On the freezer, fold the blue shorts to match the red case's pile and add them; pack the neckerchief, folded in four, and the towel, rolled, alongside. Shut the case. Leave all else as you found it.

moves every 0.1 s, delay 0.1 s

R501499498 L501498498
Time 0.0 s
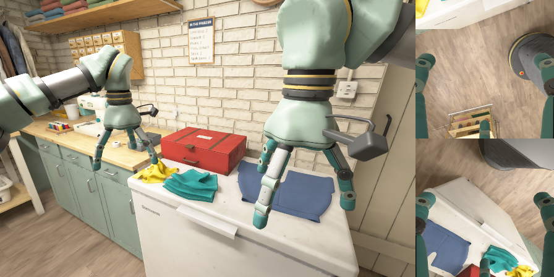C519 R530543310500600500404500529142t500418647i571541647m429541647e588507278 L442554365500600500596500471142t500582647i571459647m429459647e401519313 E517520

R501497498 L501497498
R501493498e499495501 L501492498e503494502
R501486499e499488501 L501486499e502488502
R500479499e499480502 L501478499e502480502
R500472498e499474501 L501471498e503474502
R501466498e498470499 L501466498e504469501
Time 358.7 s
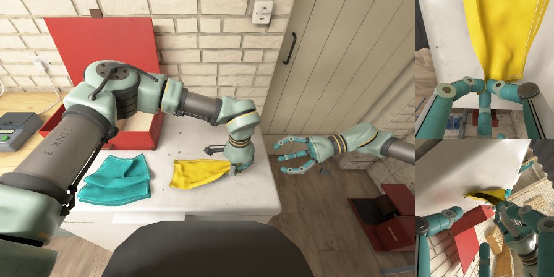C547 R561624341410544500462422451070t500457646i537521647m463521647e630569278 L522628334509600502447503584001t500510643i508498643m493496643e451548326 E500548

L502464514505519495500
L502463513506519496500
L502463512506520496500
L503463511507520496500
L503464509507519496500
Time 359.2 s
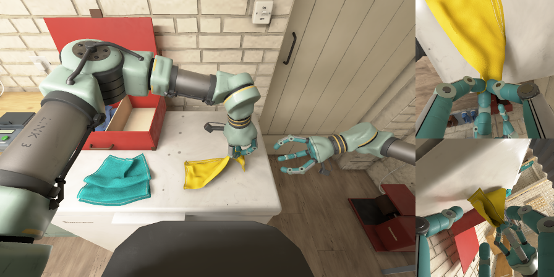C547 R561624341410544500462422451070t500457646i537521647m463521647e630569278 L524613340516598507471498596001t500510643i508498643m493496643e447539325 E500548

L502466507506518497500m523514481
L501471505505515498500
L500477504504512498500
L499485502
L499492500502504499500i475512480
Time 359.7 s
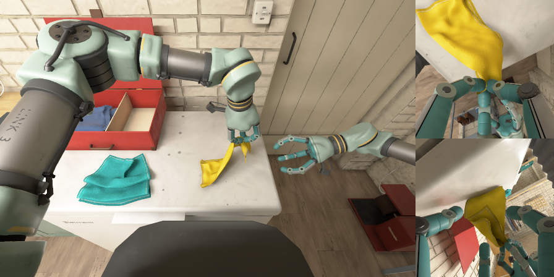C547 R561624341410544500462422451070t500457646i537521647m463521647e630569278 L525601344522597510493491599001t500510643i508498643m493496643e444531324 E500548

hold
hold
L499499499500500500500
hold
hold
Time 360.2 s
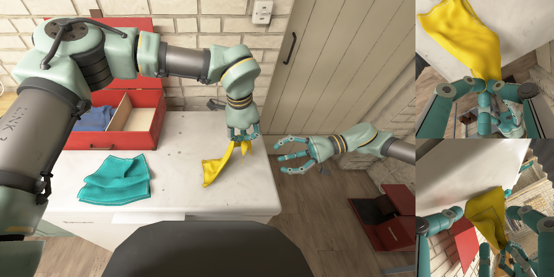C547 R561624341410544500462422451070t500457646i537521647m463521647e630569278 L525600344522597511495490599001t500510643i508498643m493496643e444530324 E500548

hold
hold
hold
L499498498
hold
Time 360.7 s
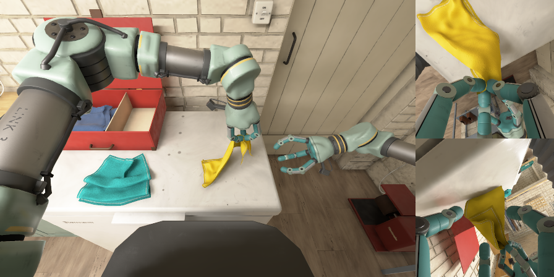C547 R561624341410544500462422451070t500457646i537521647m463521647e630569278 L525600344522597510495490599001t500510643i508498643m493496643e444530324 E500548

hold
hold
hold
hold
hold
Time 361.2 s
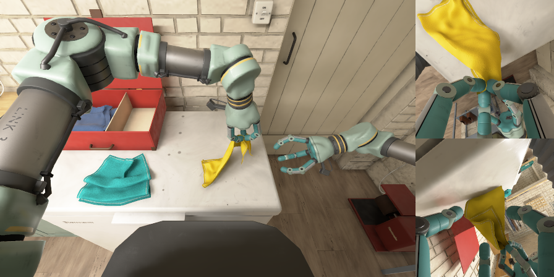C547 R561624341410544500462422451070t500457646i537521647m463521647e630569278 L525600344522597510495490599001t500510643i508498643m493496643e444530324 E500548

hold
hold
hold
hold
R498498497501503501500
R497498495501506501500t500499500
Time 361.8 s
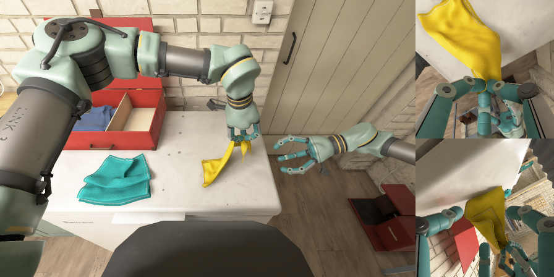C547 R561624341410544500462422451070t500457646i537521647m463521647e630569278 L525600344522597510495490599001t500510643i508498643m493496643e444530324 E500548

R495497492501511502500
R493497490501514503500i501500500m499501500
R490497489501517504500
R487497489502519504500t500499500i501501500
R485496490502521505500 L499499499
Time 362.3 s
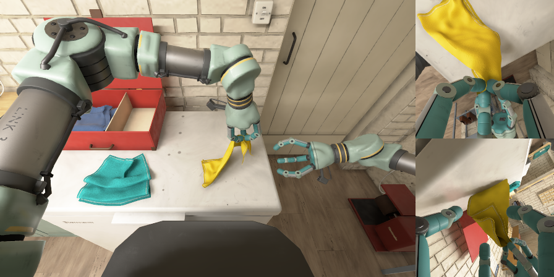C547 R558623338410540516457421456071t500456646i538521647m462522647e634568270 L525600344522597510495490599001t500510643i508498643m493496643e444530324 E500548

R484497491502521505500i501501500m499500500
R483497492501521505500
R482498494501521504500
R480498495502521504500
R479498496502521504500
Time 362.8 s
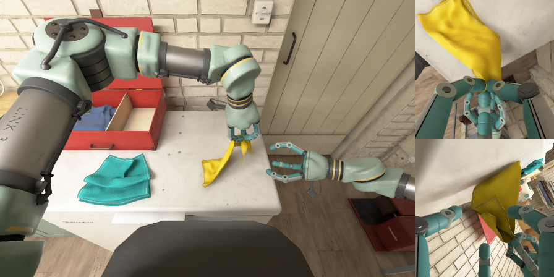C547 R552622336416534543451419469073t500456646i538522647m462522647e637570260 L525600344522597510495490599001t500510643i508498643m493496643e444530324 E500548

R477499497502520504500
R476499498502519503500
R474499500503519503500e481559480
R472499502503520503500
R473500505503518503500
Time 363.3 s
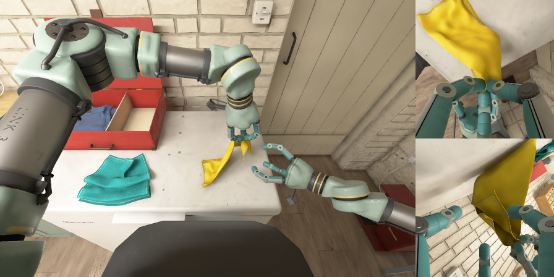C547 R542622337430528566448417480073t500456646i538522647m462522647e635584253 L525600344522597510495490599001t500510643i508498643m493496643e444530324 E500548

R475501508502514502500
R478502514
R480504518501504500500
R484505520
R487506518
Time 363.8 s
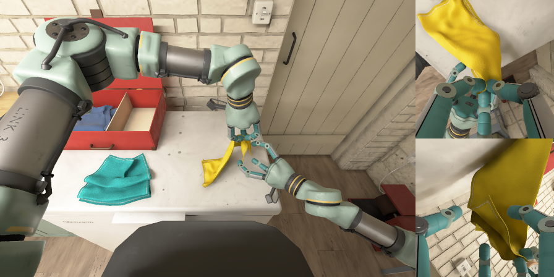C547 R533623342440524576448416486073t500456646i538522647m462522647e624604252 L525600344522597510495490599001t500510643i508498643m493496643e444530324 E500548

R491503513
hold
hold
hold
hold
R499498499t500501500i498499500m502499500
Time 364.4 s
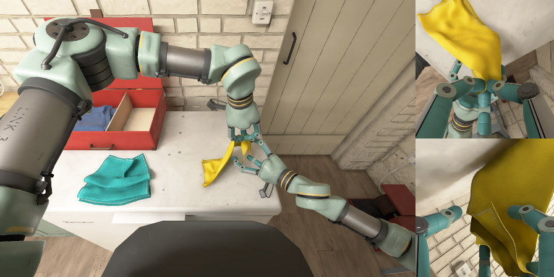C547 R531625346440524576447416486073t500456646i538522647m462522647e620607256 L525600344522597510495490599001t500510643i508498643m493496643e444530324 E500548

Rt500503500i496498500m504498500
R498497499t500512498i485491496m515492497
R498496499t500507500i494496500m506497500
Ri496498500m504498500
R498497499t500503501i499499501m501499501
hold
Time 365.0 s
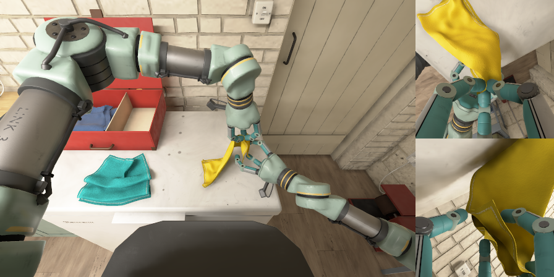C547 R530624346440524576447416486054t500464646i530517646m470517646e620607257 L525600344522597510495490599001t500510643i508498643m493496643e444530324 E500548

Rt500504499i495497499m505497499
Rt500510497i486492495m514492495
R499498499t500504500i497498500m503498500
hold
Rt500500501i499500501m501500501
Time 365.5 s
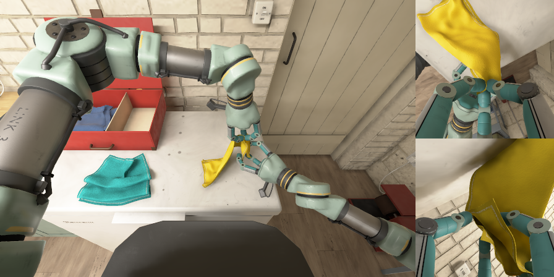C547 R530624347440525576447416486034t500473645i520512644m480512644e620607257 L525600344522597510495490599001t500510643i508498643m493496643e444530324 E500548

Rt500510497i487493495m513493495
Rt500502500i498499500m502499500
Rt500507498i493496497m507496497
Rt500496502i505503503m495502503
Rt500505498i494496498m506496498
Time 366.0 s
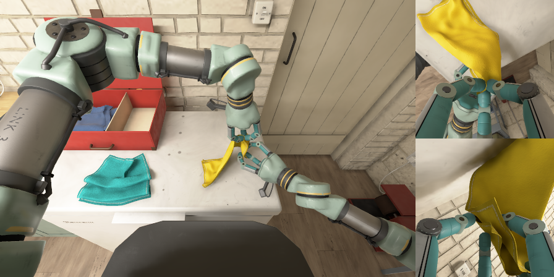C547 R530624347440524576447416486026t500477645i517510644m483510644e620607257 L525600344522597510495490599001t500510643i508498643m493496643e444530324 E500548

Rt500498502i505503503m495503503
Rt500503500i497498500m503499500
Rt500498502i502501503m498502503
Rt500501501i502501501m498501501
Rt500509497i490494495m510494495
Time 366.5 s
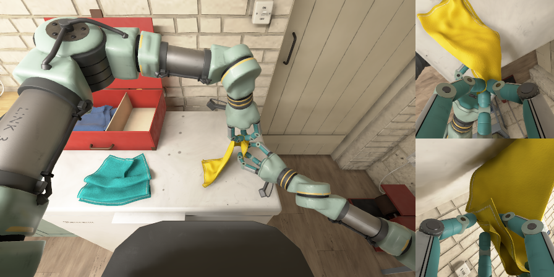C547 R530624347440524576447416486024t500478646i516509645m484510645e620607257 L525600344522597510495490599001t500510643i508498643m493496643e444530324 E500548

Rt500502500i500500501m500500501
Rt500504498i493496497m507496497
Rt500510496i487492493m513492493
Rt500502502i500500502m500500502
Rt500499503
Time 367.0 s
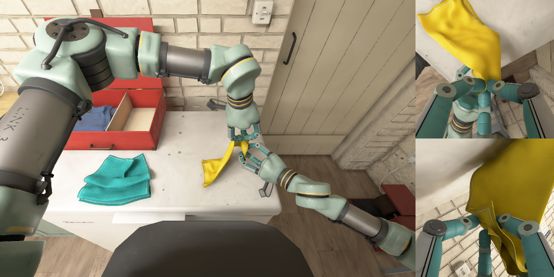C547 R530624347440524576447416486009t500485644i510505643m490506643e620607257 L525600344522597510495490599001t500510643i508498643m493496643e444530324 E500548

Rt500501500i496498499m504499499
Rt500514492i481490488m519490488
Rt500523486i471484478m529484478
hold
Ri474486479m525488480
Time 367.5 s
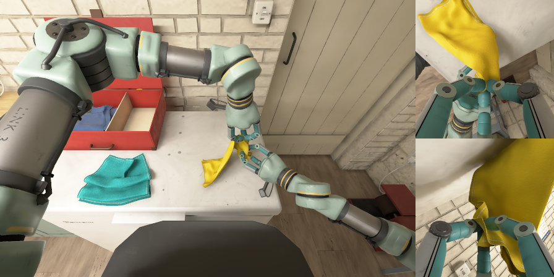C547 R530624347440524576447416486001t500491643i508503643m492502643e620607257 L525600344522597510495490599001t500510643i508498643m493496643e444530324 E500548

hold
Rt500517489m525488480
hold
hold
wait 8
R499497499500497500500 L498497499
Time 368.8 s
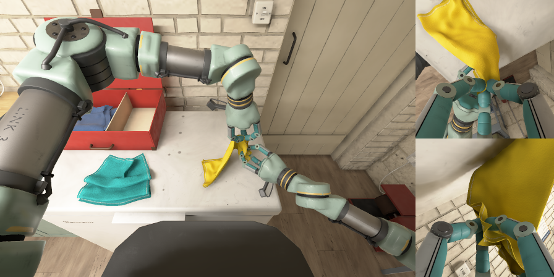C547 R530624347440524576447416486000t500492643i508503643m493500643e620607257 L525600344522597510495490599001t500510643i508498643m493496643e444530324 E500548

R499496499499494499500 L497496499
R500493500499489499500 L496493500
R501490501499485498500 L496491500
R502488501498482498500 L495489501
R502486501498481498500 L494488501
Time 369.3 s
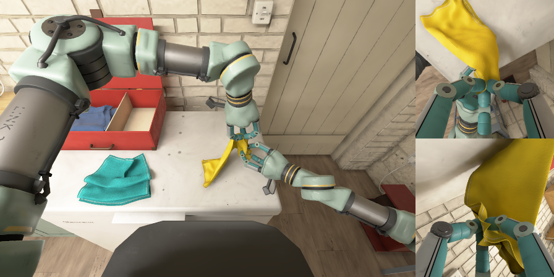C547 R530622347431526568449417480000t500492643i508503643m493500643e624600262 L525598344522597510495490599001t500510643i508498643m493496643e443530324 E500548

R502485501498482498500 L493489501
R503485501499483498500 L493489500
R503485501499484498500 L494489500
R503484501498484496500 L494488500
R503483501498484495500 L493488500
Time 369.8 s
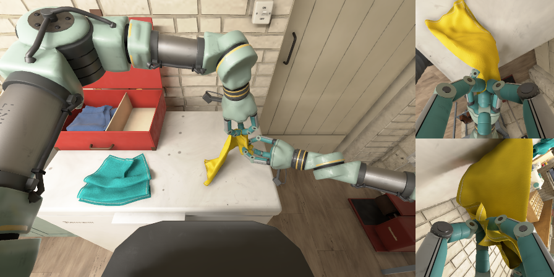C547 R530617347417529548453417469000t500492643i508503643m493500643e630576275 L523594345522597510495490599001t500510643i508498643m493496643e441527323 E500548

R503480501497484492500 L492486500
R503478500497483490500 L490485500
R503474500497483487500e482432528 L489483501
R504471501497483486500e479436524 L488482501
R504469501497483486500e477440520 L488481501
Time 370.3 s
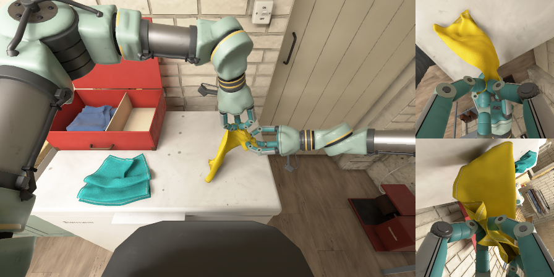C547 R532609347413540527452421461000t500492643i508503643m493499643e626549288 L519589345522597510495490599001t500510643i508498643m494496642e438524322 E500548

R503468501497483486500e476446517 L488481500
R501467501498485485500e475450514 L488481501
R499467501499489482500e474451511 L487482501500501500500
R497466501500493480500e472447507 L486482501501501500500
R495465501501496479500e470446503 L485482501
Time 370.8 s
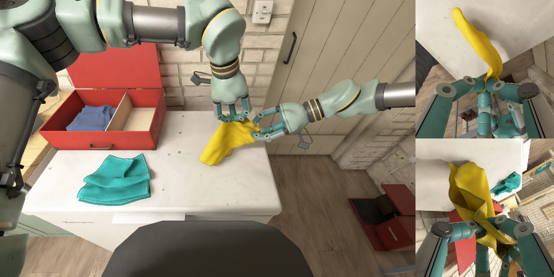C547 R533596347420559508445431453000t500492643i508504643m493499643e617526294 L515582346523597510496490599001t500510643i508498643m494496643e434519320 E500548

R493464500501497479500e468448501 L485482501502501500500
R492465500502498478500e467452500 L485483501501502501500
R492466500502499478500e465455499 L485484501501502501500
R491468500503499478500e463457499 L486485500
R491470499503500478500i474485479e460460498 L486487499502501500500
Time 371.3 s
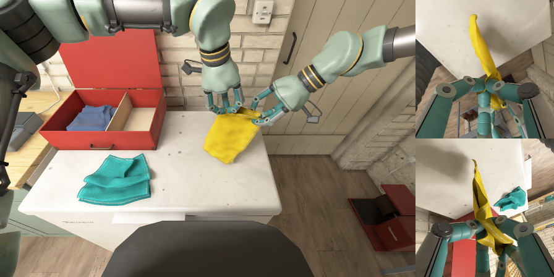C547 R531583348441580507428452449000t500492642i508504644m493500643e605504293 L510575347522597511498489599001t500510643i508498643m494496642e430516318 E500548

R490472499503501478500e458462497 L486488499
R489474498503502479500e456465497 L486489499
R489477498503502480500m526490480e456469497 L487490499
R490481498503501483500e461476498 L489492499501499500500
R492485498502501486500e468483499 L490494499
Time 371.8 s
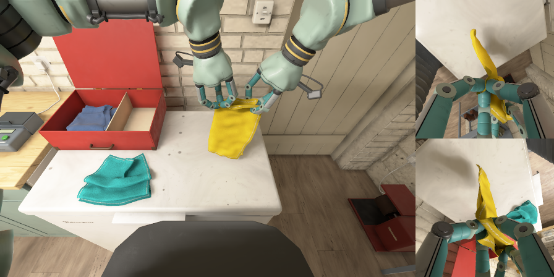C547 R528573348468594512417478449000t500492642i508505644m492500643e588488291 L505571347523596513499487599001t500510643i508498643m494496643e426513316 E500548

R494490498502501491500
Ri474484478
R500498498500500498500
R501499498 L498500499500500501500
hold
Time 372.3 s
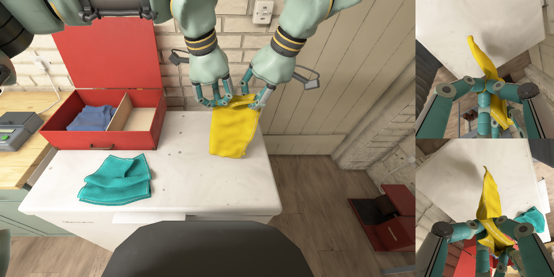C547 R526570348478597514414488450000t500493642i507505644m492500643e579482289 L504570347523596513499487599001t500510643i508498643m494496643e424512315 E500548

hold
hold
hold
hold
hold
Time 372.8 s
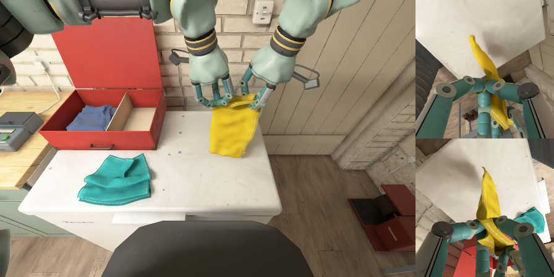C547 R526570348478597514414488450000t500493642i507505644m492500643e579482290 L504570347523596513499487599001t500510643i508498643m494496643e424512315 E500548

hold
hold
hold
hold
hold
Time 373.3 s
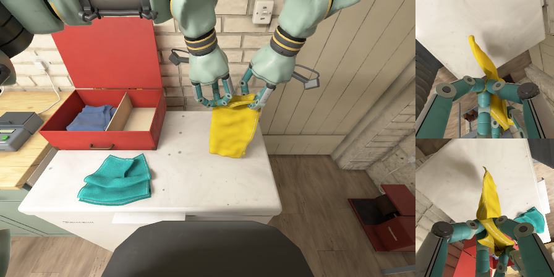C547 R526570348478597514414488450000t500493642i507505644m492500643e579482290 L504570347523596513499487599001t500510643i508498643m494496643e424512315 E500548

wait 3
B500503500
B500511500
B500522500
B500533500
B500543500
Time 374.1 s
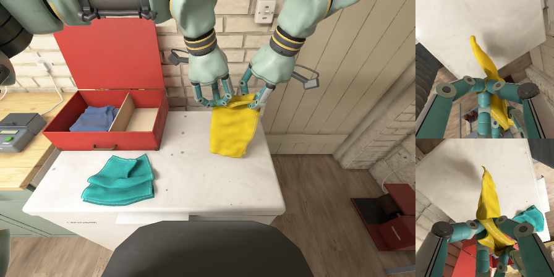C547 R525570348478596514415488450000t500493642i507505644m492500643e578482290 L503570347522597513499486599001t500510643i508498643m494496643e423512315 E500548

B500551500
B500557500
B500561500
B501564500
B501566500
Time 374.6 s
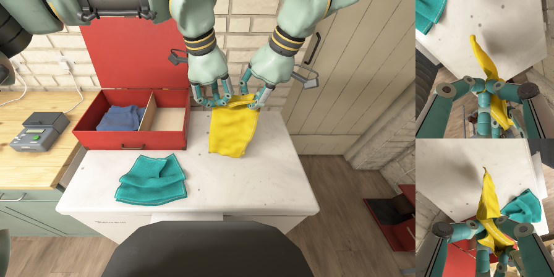C547 R526570348478597514414488450000t500493642i507505644m492500643e582482290 L503570347523596513499487599001t500510643i508498643m494496643e427512315 E500548

B500566500
B500563500
R500499498 B500559500
B500554500
B500546500
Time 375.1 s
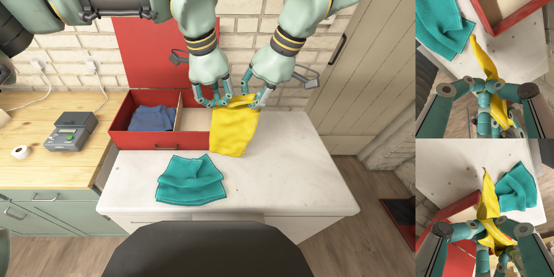C547 R527570348479597514414488450000t500493642i507505644m492500643e583482290 L504570347523596513499487599001t500510643i508498643m494496643e428512315 E500548

B500537500
B500528500
B500518499
B501508500
hold
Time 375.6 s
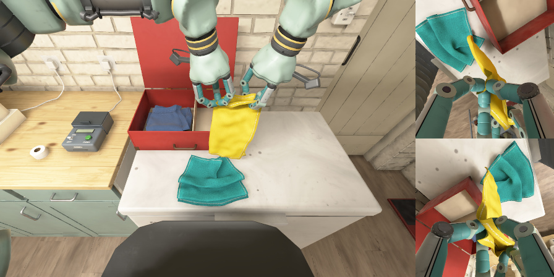C547 R527570348479597514414488450000t500493642i507505644m492500643e581482289 L504570347523596513499487599001t500510643i508498643m494496643e426512315 E500548

hold
hold
hold
hold
R497498498500500500500 L497499498500500500500
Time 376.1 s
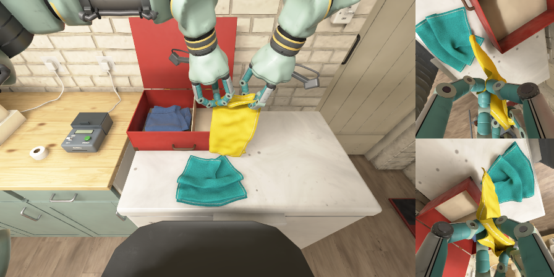C547 R526570348478597514414488450000t500493642i507505644m492500643e579482290 L503570347523596513499487599001t500510643i508498643m494496643e423512315 E500548

R499499499 L499499499
L500499499
hold
hold
hold
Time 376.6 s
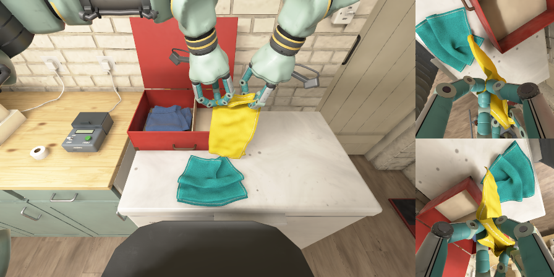C547 R526570348479597514414488450000t500492642i508505644m492500643e579482290 L504569347523596513499486599001t500510643i508498643m494496643e424512315 E500548

hold
hold
hold
R499498498 L498499499
R497493499500500500500e501503504 L496494500501499501500
R493486500501500499500e501504504 L493487502
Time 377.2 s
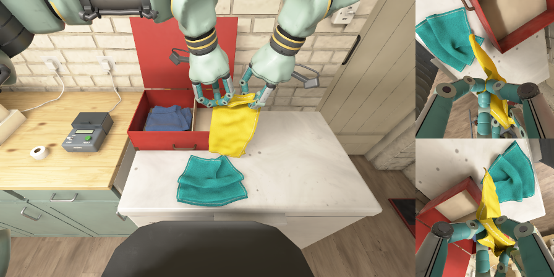C547 R526570348479597514414488450000t500492642i508505644m492500643e579482290 L504569347523596513499486599001t500510643i508498643m494496643e424512315 E500548

R488477503502500498500e500504505 L489478505503499503500
R484472506503500497500e498505507 L486472508503499503500
R482469511503500497500e494507511 L483470512504499504500
R481470515504500497500e491509515 L482471517504498504500
R481476519504500498500e489511518 L482476521505498504500
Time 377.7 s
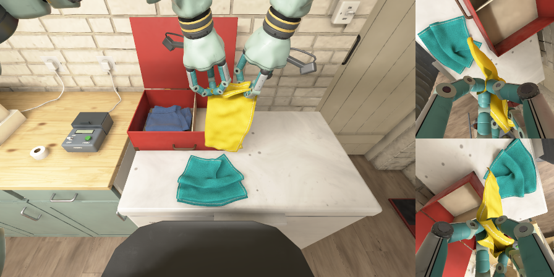C547 R522562351482597518414493450000t500492642i508505644m493500643e578482290 L500561350520596517499483599001t500510643i508498643m494496643e423507313 E500548

R481482523505500498500e486512520 L482482525506498504500
R482487530506500499500e482513521 L482487531507499503500
R482490535507500500500 L483490535507499501500
R485493537507500500500 L484493538507499500500
R488497537507500501500 L487497538507499500500
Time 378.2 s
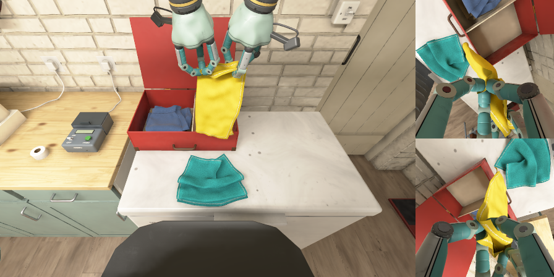C547 R514554362485596525413500450000t500492642i508505644m493500643e572486297 L493554361516596524498476597001t500510643i508498643m494496643e423503310 E500548

R492507534504500501500e486523525 L491506535
R496518530e491529528 L495517530
R499529522499500501500 L498528521500500501500
R501535513498499501500 L500535513498500501500
R501538506497499500500 L500538506
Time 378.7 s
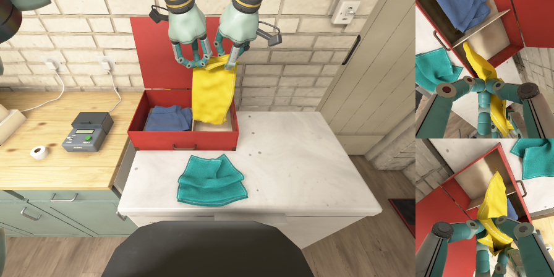C547 R511558375485594530413502450000t500492642i508505644m493500643e567493305 L489558375516594530497470595001t500510643i508498643m494496643e425508313 E500548

R500539500497499500500 L500539501497500500500
R500540498497500500500 L499538498
R500538498497500501500 L499537498497500500500
R501533498497500501500 L499532499498500500500
R501527498 L500526499
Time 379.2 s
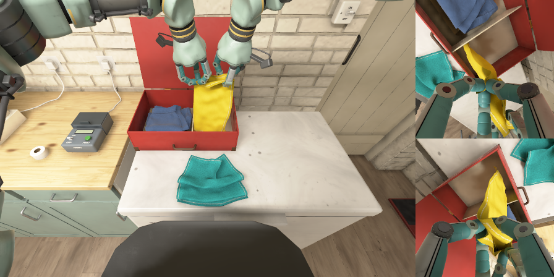C547 R511573377485595526413501450000t500492642i508505644m493500643e566501310 L489573377516595526498474597001t500510643i508498643m494496643e425517317 E500548

R501517498 L501516498499500500500
L500508497
hold
hold
R501500498
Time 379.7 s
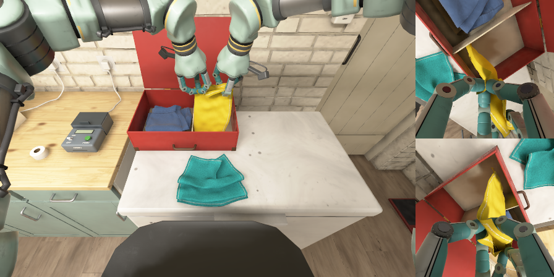C547 R511580377485596525413499450000t500492642i508505644m493500643e567504312 L489580377516596524498476597001t500510643i508498643m494496643e424521318 E500548

hold
hold
hold
hold
hold
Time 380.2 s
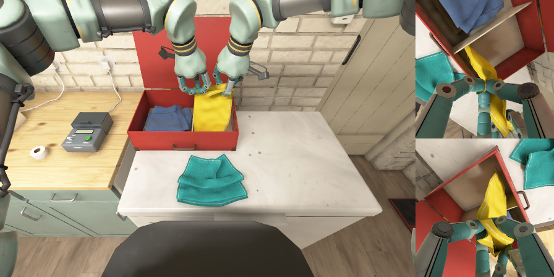C547 R511580377485596525413499450000t500492642i508505644m493500643e567505312 L489580377516596524498476597001t500510643i508498643m494496643e424521319 E500548

hold
hold
hold
hold
hold
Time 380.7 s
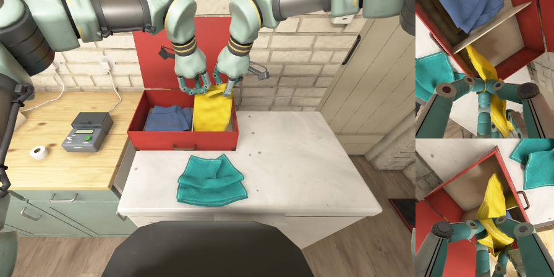C547 R511580377485596525413499450000t500492642i508505644m493500643e567505312 L489580377516596524498476597001t500510643i508498643m494496643e424521319 E500548

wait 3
R502503499 L502503499
R504508500 L503508500
R506515502 L505515502
R506520504 L505519505
R505523507502500500500e503522511 L504522508502500500500
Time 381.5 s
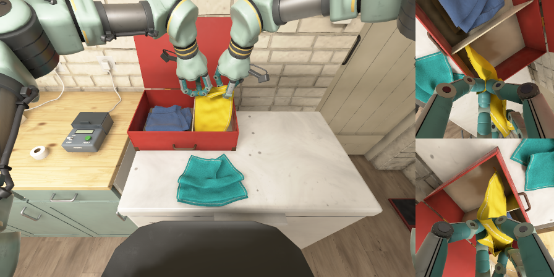C547 R512583378485596525413499450000t500492642i508505644m493500643e567506313 L490583378516596524498476597001t500510643i508498643m494496643e425522319 E500548

R504523510504500500500e504525512 L503523511505500500500
R502523514506500500500 L501523514507499500500
R502522517506500500500 L501522517507499500500
R501522520507500501500 L500521520507499500500
R501521522507500501500 L500520522507499500500
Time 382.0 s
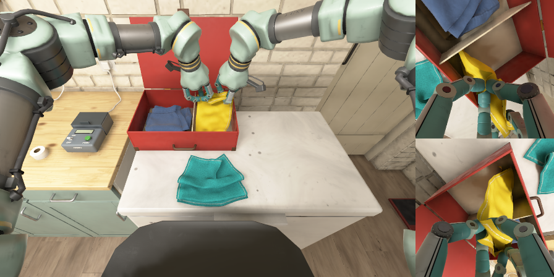C547 R513592384485594531413503450000t500492642i508505644m493500643e568513317 L491593384516594530497470595001t500510643i508498643m494496643e427528321 E500548

R501521522507500501500 L500520522508499500500
R501521522508501500500e497529511 L500520522509499500500
R501521521509501500500 L500520522509499500500
R501521521509501500500 L500519522509499500500
R501520521510500500500 L500519521510499500500
